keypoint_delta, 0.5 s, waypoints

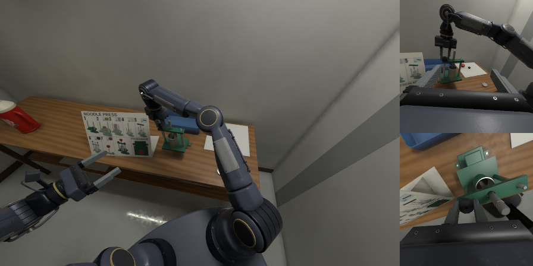R -218 526 529, 0 100 0, 90 0 -44, 29. L -320 417 238, 66 7 75, 75 -12 -65, 110. Base. Camera 788, 0 74 67, 100 0 0

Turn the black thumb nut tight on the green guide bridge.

R499500501536500515466500486 L500500500500500500500500500 B500500500
